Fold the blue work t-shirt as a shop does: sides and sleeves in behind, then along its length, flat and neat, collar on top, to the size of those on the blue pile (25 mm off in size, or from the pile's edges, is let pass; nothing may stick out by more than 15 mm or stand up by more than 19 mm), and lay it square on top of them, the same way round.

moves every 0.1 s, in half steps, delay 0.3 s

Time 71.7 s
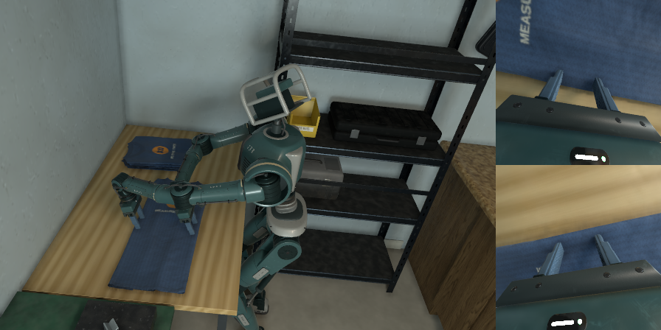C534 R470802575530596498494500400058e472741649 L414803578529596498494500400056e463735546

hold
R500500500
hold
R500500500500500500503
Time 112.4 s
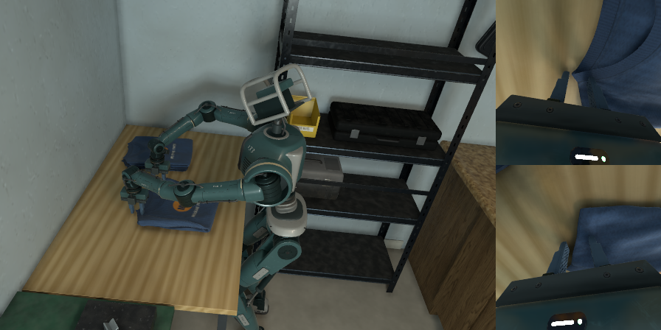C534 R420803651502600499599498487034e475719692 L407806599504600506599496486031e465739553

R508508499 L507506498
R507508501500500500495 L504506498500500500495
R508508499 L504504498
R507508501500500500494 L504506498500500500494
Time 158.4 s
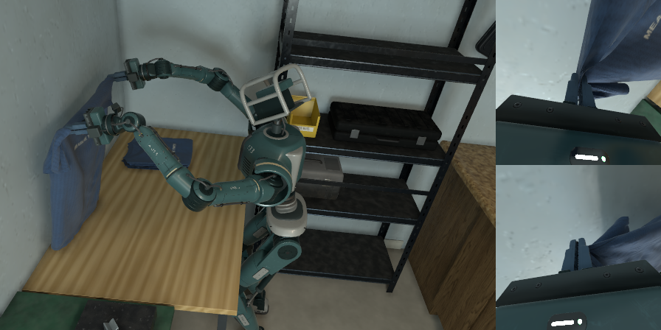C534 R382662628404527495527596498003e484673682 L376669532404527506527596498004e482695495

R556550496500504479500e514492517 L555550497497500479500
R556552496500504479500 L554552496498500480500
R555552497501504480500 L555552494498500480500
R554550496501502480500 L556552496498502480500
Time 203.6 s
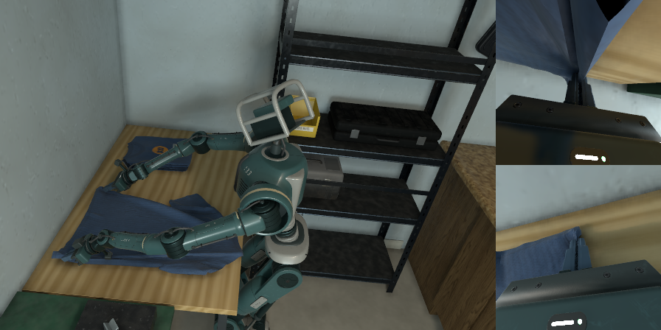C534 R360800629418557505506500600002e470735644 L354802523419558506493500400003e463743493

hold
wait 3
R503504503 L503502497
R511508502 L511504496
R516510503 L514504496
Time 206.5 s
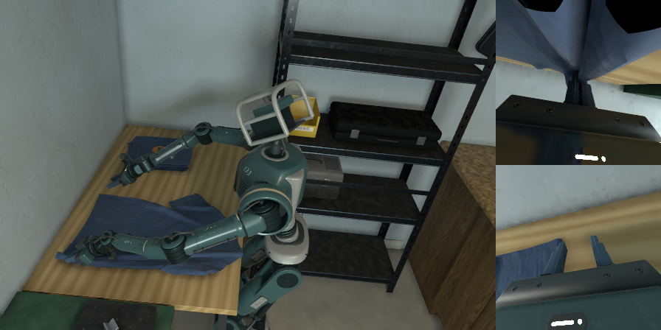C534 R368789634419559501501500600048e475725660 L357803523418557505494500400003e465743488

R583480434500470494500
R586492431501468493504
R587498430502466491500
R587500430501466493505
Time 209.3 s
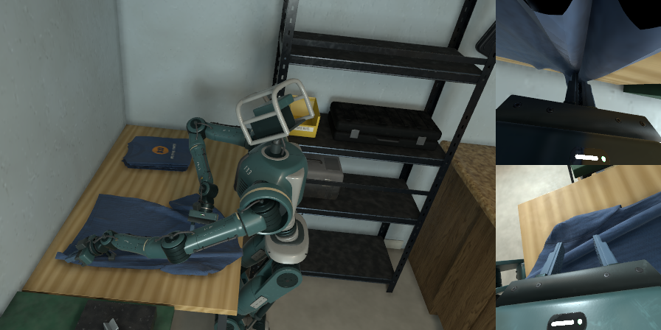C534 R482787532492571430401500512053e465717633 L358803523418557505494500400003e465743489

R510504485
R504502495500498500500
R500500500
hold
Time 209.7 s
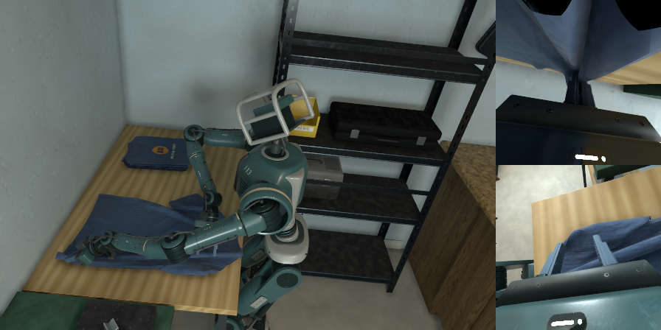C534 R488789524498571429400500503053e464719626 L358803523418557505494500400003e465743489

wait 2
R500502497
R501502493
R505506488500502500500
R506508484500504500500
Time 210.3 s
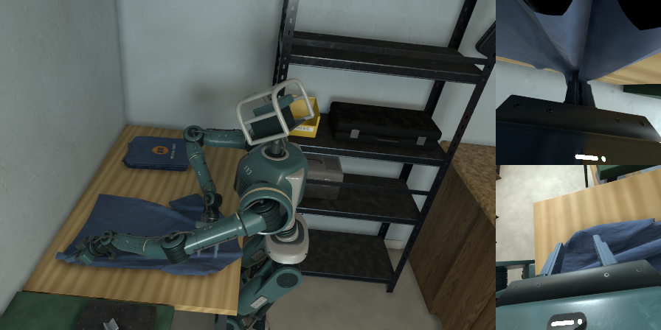C534 R488789523498571429400500503053e464719626 L358803523418557505494500400003e465743489

R507512480
R508516478500502500500
R508520478500502500500
R508522478
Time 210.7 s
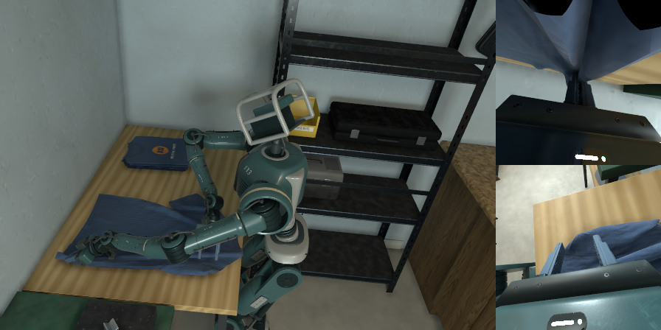C534 R490791520497571429400500505053e464722622 L358803523418557505494500400003e465743489

R507524480500502500500
R506526481
R503526484e506532487
R502526489
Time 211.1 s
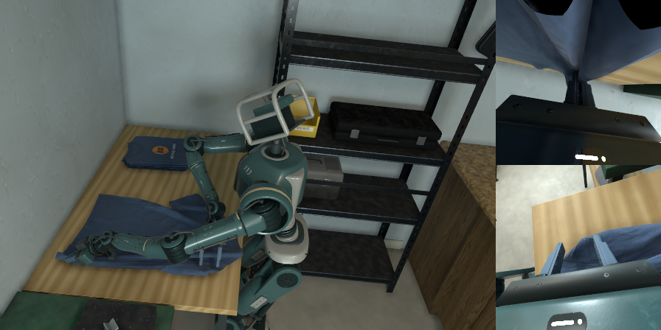C534 R492796515496571429400500506053e465728618 L358803523418557505494500400003e465743489

R502524494
R501522498
R499518502
R499512502
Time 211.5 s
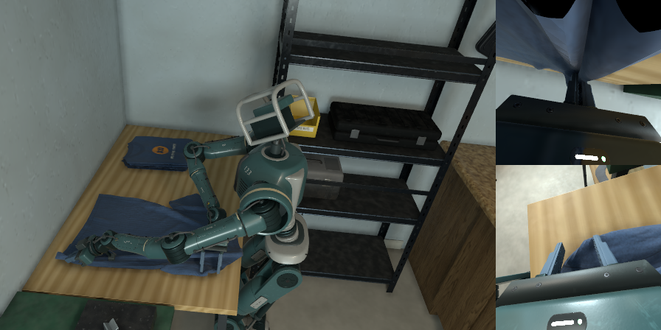C534 R492801513496571429400500506053e466733615 L358803523418557505494500400003e465743488

R499508502
hold
hold
R494506500501500498494
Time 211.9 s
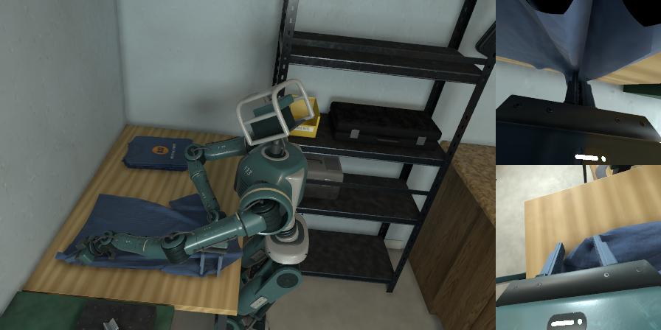C534 R492802513495570429400499506053e466735616 L358803523418557505494500400003e465743488

R489506501501500498487
R486506501
R489506501503500497492
R487506502
R490506502501500498493
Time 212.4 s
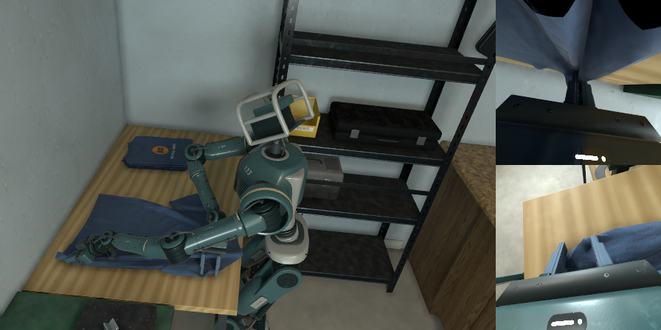C534 R491802513495570429400499506040e466734616 L358803523418557505494500400003e465743488

R489506501
R492506501501500498494
R490506502
R490506502501502498493
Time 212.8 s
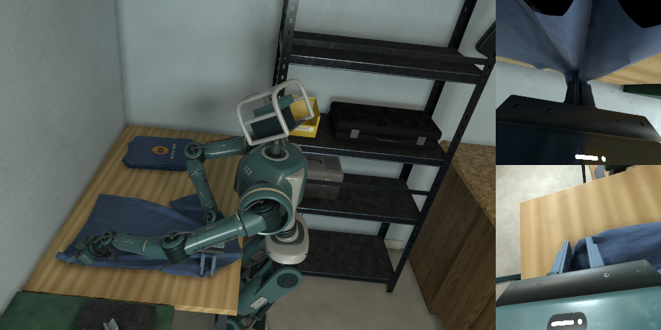C534 R489802513496570429400500506025e466733616 L358803523418557505494500400003e465743488

R487506502
R492506501501500498495
R490506502
hold
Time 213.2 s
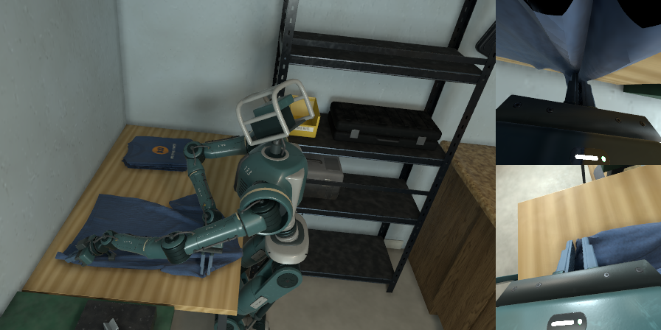C534 R487802513496570429400500506012e466732616 L358803523418557505494500400003e465743488

hold
hold
R496506502503502500495
hold
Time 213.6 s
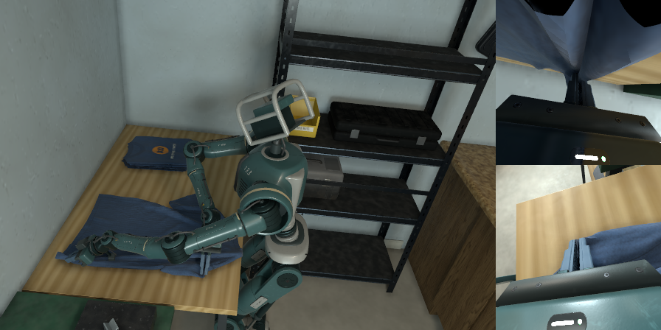C534 R486802513496570429400500506006e465732616 L358803523418557505494500400003e465743488

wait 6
R497502500500500500500
R498496499497500500500
R501488498496500499500 L498500499
R501480496494500500500 L500498497
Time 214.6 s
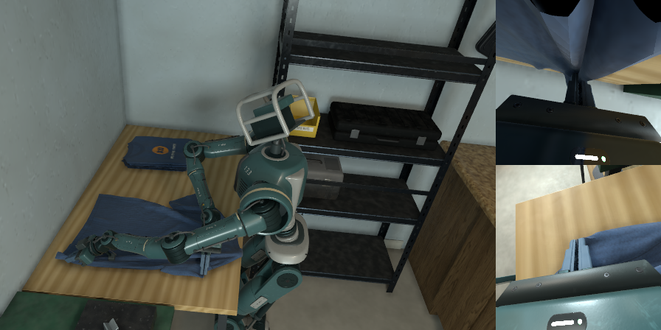C534 R486802513496570429400500506003e465732616 L358803523418557505494500400003e465743488

R502474491492500501500
R502470489492500501500 L501498496
R503470484490500499500 L500498494
R501470480489500501500 L498496493
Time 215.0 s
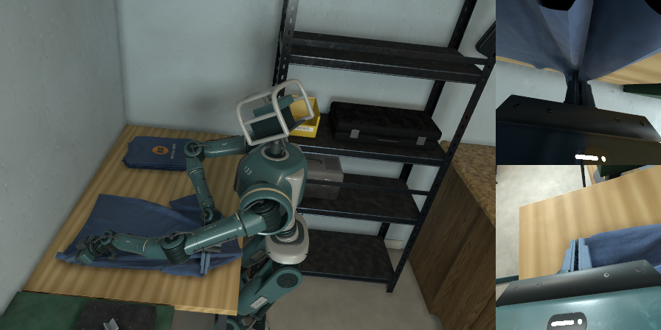C534 R486799513495568427400500506003e465732618 L358802523418558505494500400003e465743488

R500474476489500501500 L498498496
R497476473489500501500 L498498496
R496480468492500501500 L497498495
R495486466493500499500 L497498492
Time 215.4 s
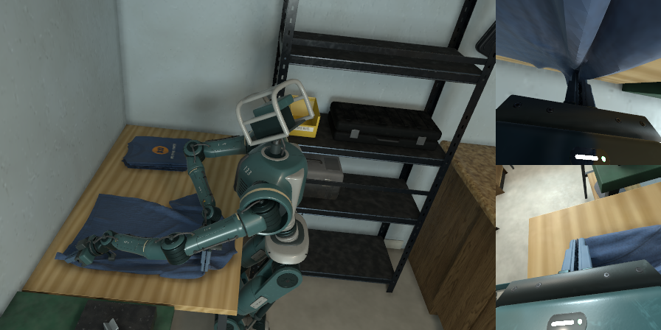C534 R487793509495562422400500506003e466733618 L358802521418558505494500400003e465743487

R496496468497500500500e504510477 L497500492
R496508470 L495500490
R501518474503500500500 L494500492
R501526480507500498500 L494502495
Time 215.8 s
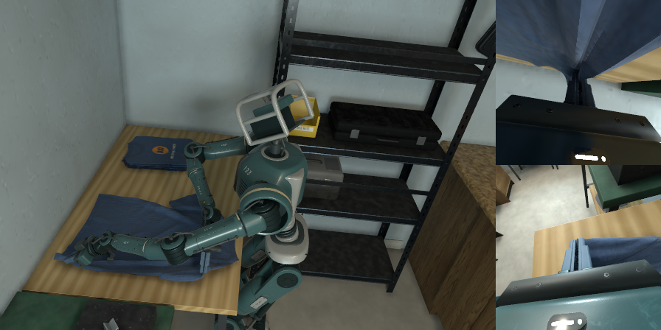C534 R486789503495558419400500506003e466734615 L357802520418558505494500400003e465742486

R500530487508500499500 L495504496
R499532492510500501500 L494504495
R501530496510500501500 L495504496
R501524498508500499500 L497502497
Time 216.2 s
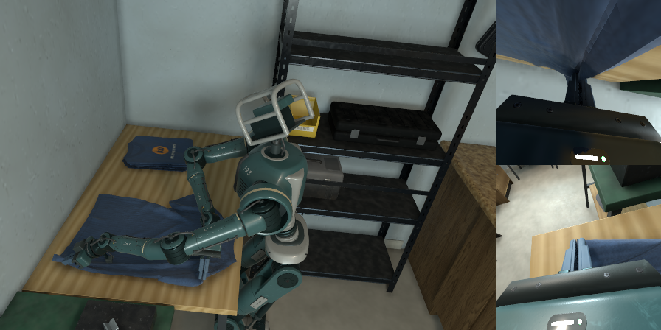C534 R486794498495560420400500506003e467735608 L356802519418557505494500400003e465742487

R501518498507500498500 L497502497
R503514500506500500500 L498504499
R503508500503500500500
R500502500 L500502500
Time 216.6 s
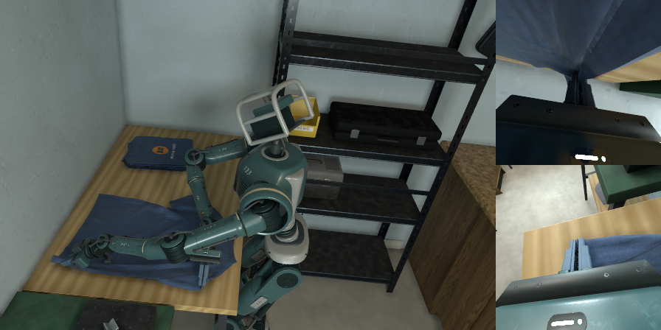C534 R486800497495566425400500506003e468734604 L355802518418557505494500400003e464742488

hold
hold
hold
R500494500 L499496502
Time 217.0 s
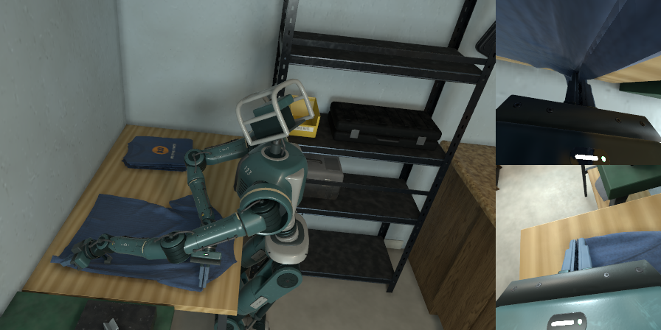C534 R486801497495567426400500506003e468733603 L355802518418557505494500400003e464742488

R500486503497500500500 L499492502
R500476506494502498500 L500484503
R501470508493504496500 L500476506
R504464514495506493500 L499472510
R504462520498510487500 L500472513
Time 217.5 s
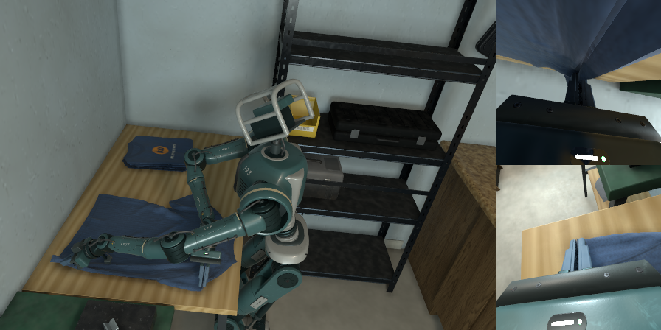C534 R486799497495566425400500506003e467733605 L355802518418558505494500400003e464742488

R502468525500518479500 L501476517
R503472527501522472500 L501478517
R503478527502524470500e500514534 L502482520
R503482524502524470500e501518533 L501486517
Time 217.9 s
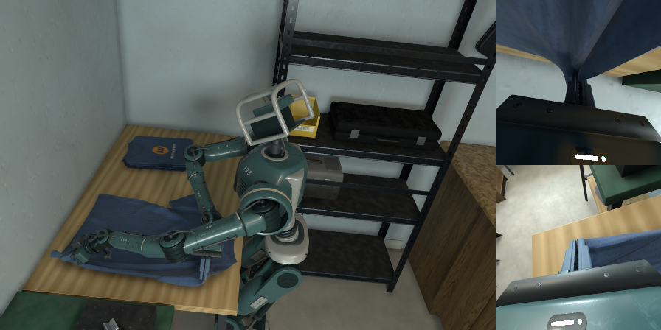C534 R487791500495564423401507512003e466731611 L355796520418558505494500400003e464739486

R503486524502524470500e501510527 L503490518
R503488524503524471500 L501490517
R503490524505524470500 L500490516
R505490522505524470500 L501492514
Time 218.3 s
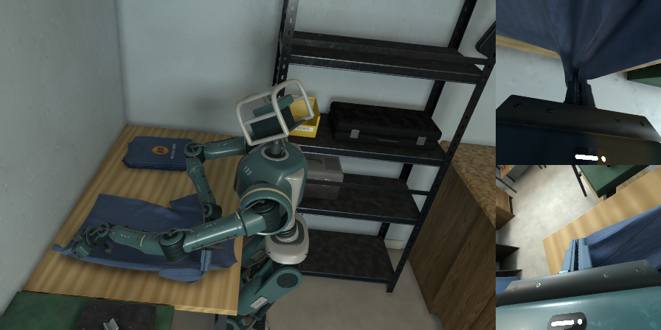C534 R488786506496566425409528529003e466733617 L356792524418558505494500400003e463738487

R503492521505524470500 L501494514
R503494521505524470500 L501496514
R505496522506524471500 L501496514
R505496522506524471500 L503496515
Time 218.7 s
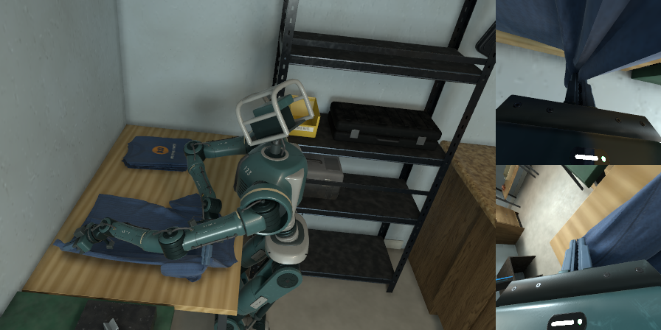C534 R488784511498570428425547547003e466734622 L356791528418558505494500400003e463737488

R503496521506526471500 L503496515
R503496521509526471500 L501498514
R506496521509524471500 L501498514
R503498521508524472500 L501498514
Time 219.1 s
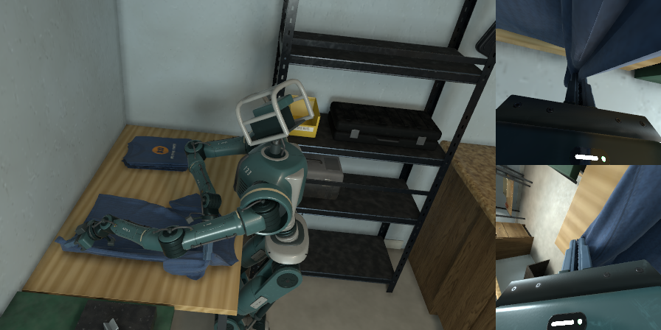C534 R488783516500573431443557560003e467736626 L357790530418557505494500400003e462737489

R503500521508526472500 L501498514
R503500521509526474500 L501498514
R504498520509526474500 L500500513
R506500521509526474500 L500500516
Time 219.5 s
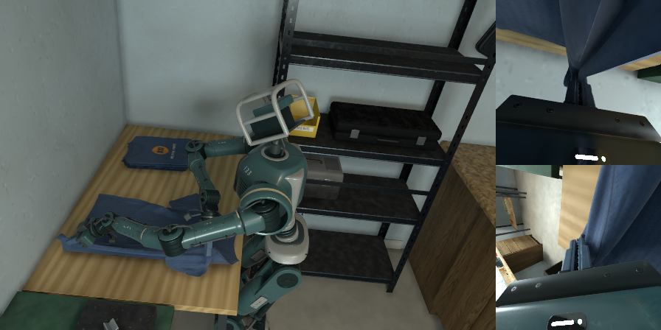C534 R489783520503576435468562571003e467738629 L357789533418558505494500400003e462737491

R506502521511528475500 L501502514
R503502521511528475500 L501502514
R503504521511528475500 L501502511
R503504521512528476500 L500502513
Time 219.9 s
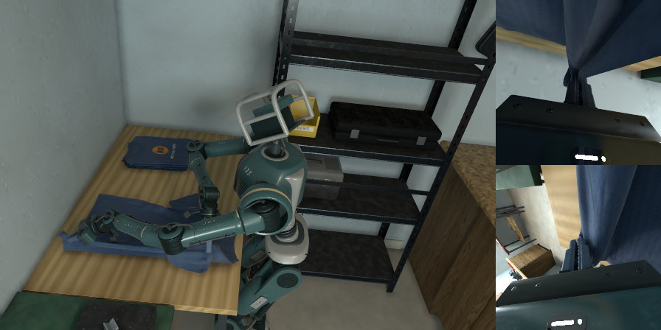C534 R490783525506580440494560579003e468739631 L357789537418558505494500400003e462737493

R504504520512530476500 L500502513
R504504520512530476500 L501502514
R506504521513530479500 L500502513
R506504521514530480500 L500502513
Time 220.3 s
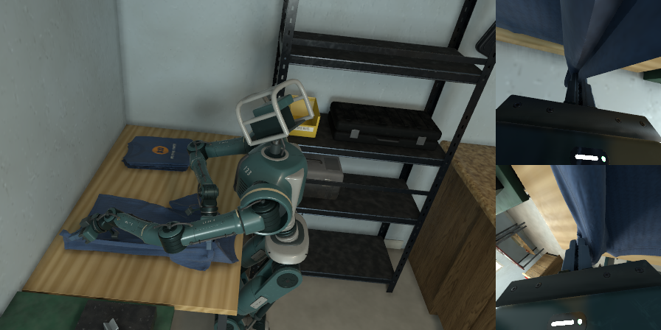C534 R490783529508583445521552583003e469740633 L357790539418558505494500400003e461737495

R506506521514530480500 L500504513
R503508521514530480500 L500506516
R505510522514530480500 L498506514
R506510521516530482500 L500506513
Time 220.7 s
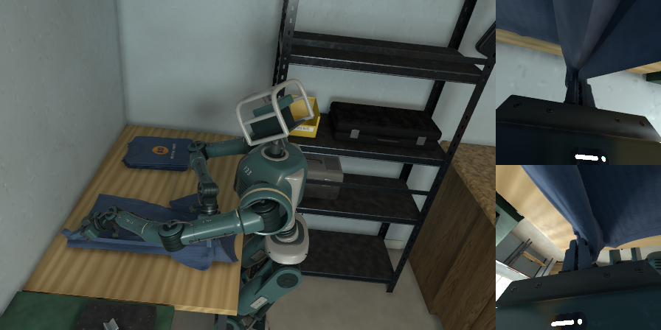C534 R490784534509587452548538579003e469741634 L358790542419558505494500400003e461738497

R506512521517532483500 L500508513
R506512521517532483500 L500508513
R506514521517532486500 L500510513
R506516521519532487500 L500512513
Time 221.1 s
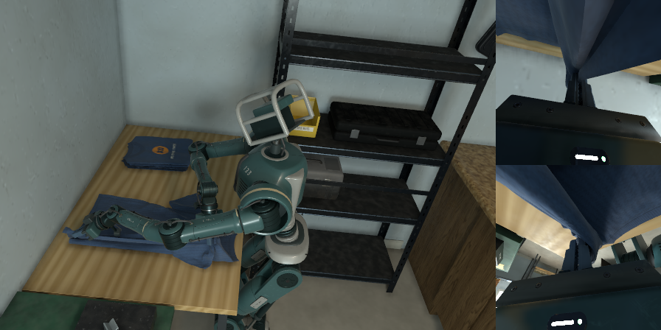C534 R491786538511590458566525571003e470742634 L358792545419558505494500400003e461739500

R506520521520532489500 L498514514
R507522522520532489500 L497514513
R507528522518530492500 L498518511
R507534519518526494500 L498522511
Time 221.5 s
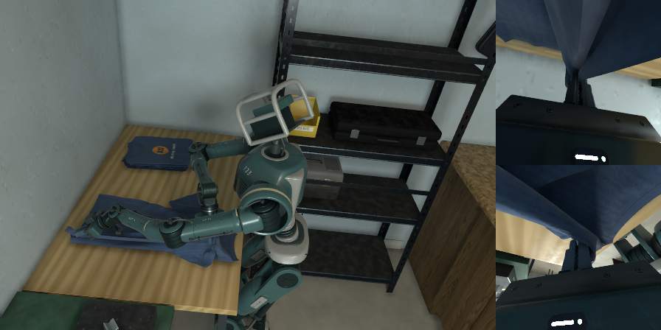C534 R491789542511594468583509555003e470743634 L359794548419558505494500400003e461740503

R507536514514520496500 L498526509
R507534511510514498500 L498524506
R506528508507508498500 L497518500
R506520505504506498500 L496514499
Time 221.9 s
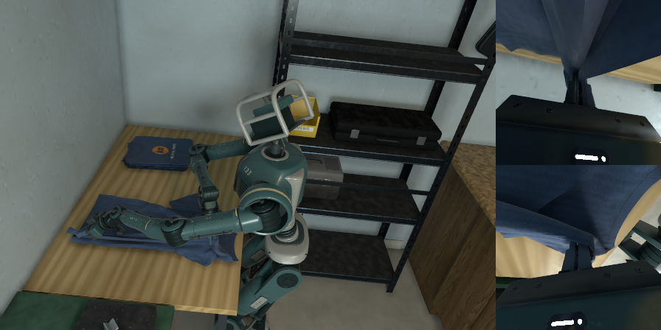C534 R491795547510597478593499538003e471746632 L359798551419558505494500400003e462742508

R506512500
R506506500501500498500
R506502500 L497502497
hold
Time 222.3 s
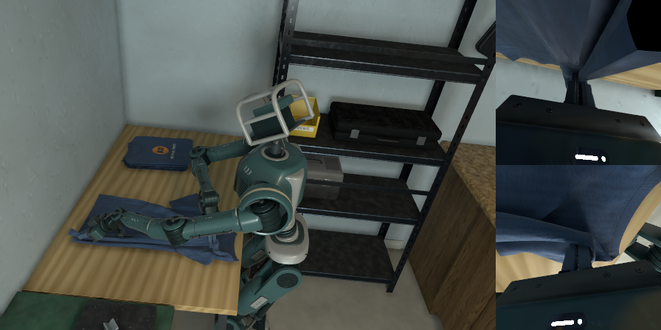C534 R492800548509598481595498532003e471747632 L359801552419558505494500400003e463744510

hold
hold
R503496500 L495498496
R501492498 L497496497
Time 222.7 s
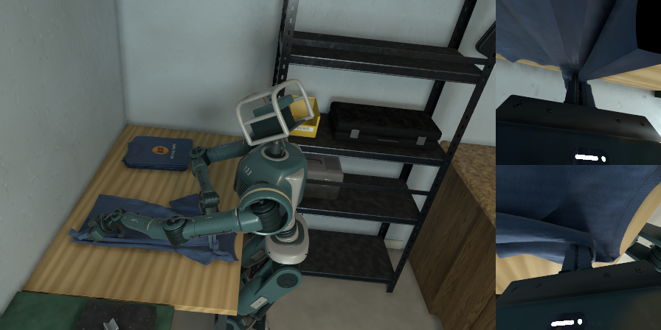C534 R492800548509598481595498532003e471747632 L359801552419558505494500400003e463744510

R500486497 L497490497
R497480497498498499500 L498484496
R495472496496498499500 L498478493
R494468492496498499500 L500476494e494482482
R495466490494496500500 L499474492
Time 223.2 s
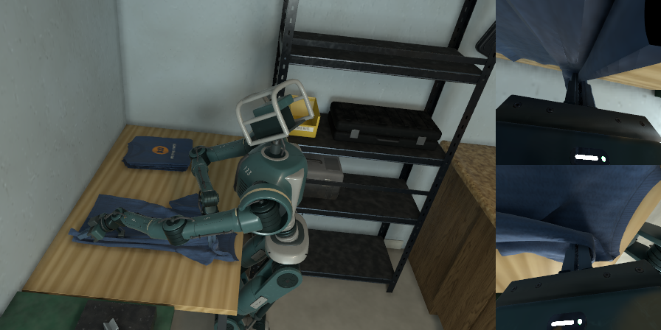C534 R491797548509598481595497532003e471746632 L360800552419558505494500400003e462743508

R495464488494494500500 L501474490
R496464486494494500500 L501474490
R497464482492494501500 L500476487
R497466476490494502500 L500478482
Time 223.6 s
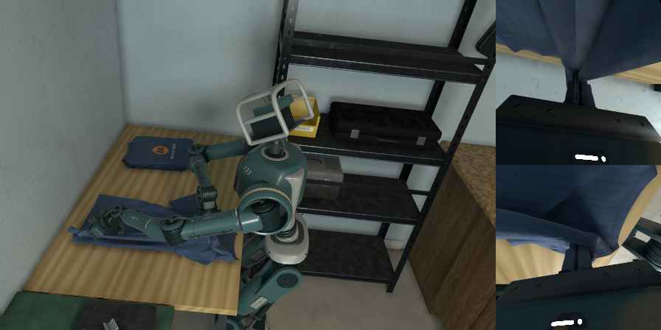C534 R489791547509597478594499534003e469743632 L360795551419558505494500400003e461740504

R497468473489494501500 L500478479
R498472472489494501500 L500480479
R498474472489494501500 L500484479
R498478472490494502500 L500488479
